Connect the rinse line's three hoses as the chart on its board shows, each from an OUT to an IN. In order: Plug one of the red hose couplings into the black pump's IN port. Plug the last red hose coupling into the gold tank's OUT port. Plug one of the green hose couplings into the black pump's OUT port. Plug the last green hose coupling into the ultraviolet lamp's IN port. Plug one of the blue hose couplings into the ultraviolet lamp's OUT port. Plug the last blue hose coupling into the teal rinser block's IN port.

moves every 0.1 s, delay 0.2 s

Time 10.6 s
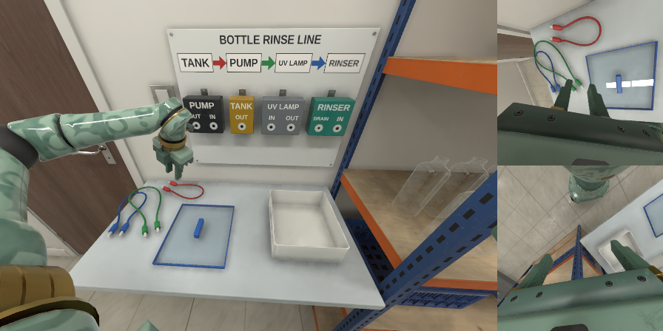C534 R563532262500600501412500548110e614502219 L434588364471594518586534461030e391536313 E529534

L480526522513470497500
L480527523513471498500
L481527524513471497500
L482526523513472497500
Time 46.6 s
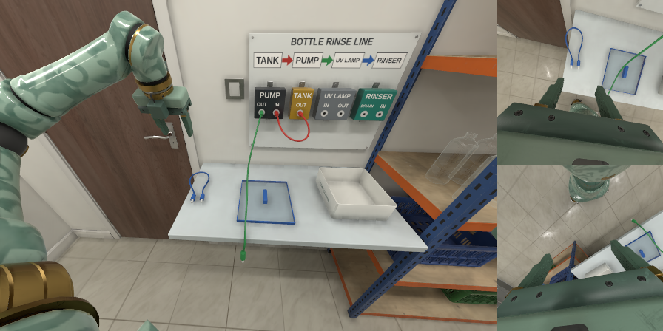C534 R563532262500600501412500548110e614502219 L447550365499593536600503494060e391530312 E529534

L506508509501509505500
L513518510501515510500
L521527506501521514500
L527533497500524516500
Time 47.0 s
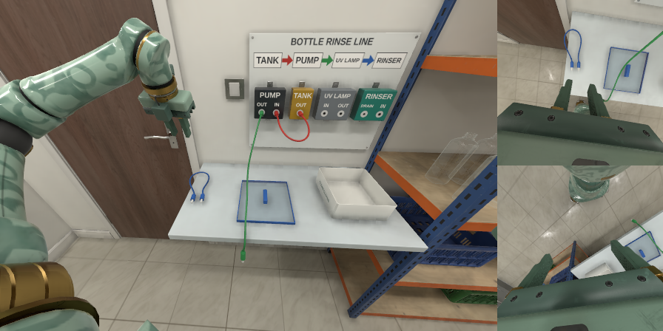C534 R563532262500600501412500548110e614502219 L448552367498593537599506488030e392529313 E529534

L529536487499526517500
L529537480498526518500
L529537477497526518500
L528536475495526519500
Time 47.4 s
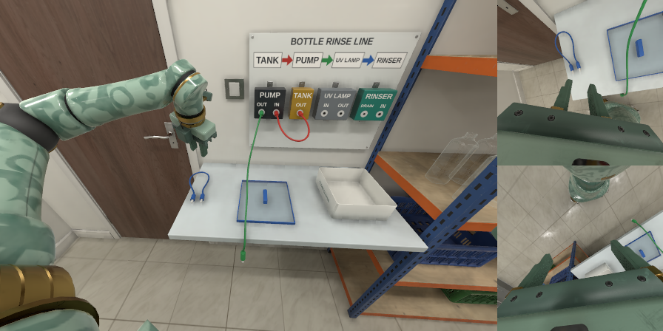C534 R563532262500600500412500548110e614502219 L459566366489592538585529455030e399529319 E529534

L527536473494525519500
L527536473494526518500
L527537472494527519500
L526537471494527519500
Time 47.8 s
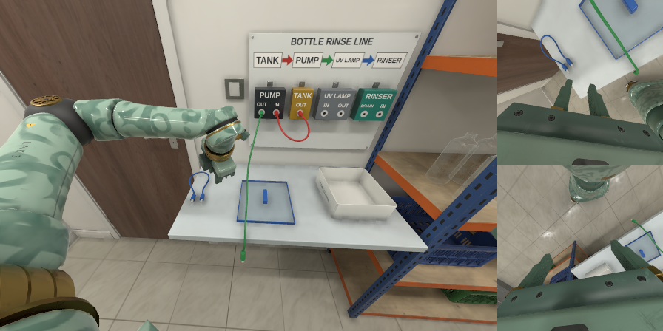C534 R563532262500600500412500548110e614502219 L473584354476589539545546423030e412529327 E529534

L525537472493527518500
L524535473493526516500
L522533475494525515500
L520533476495524515500
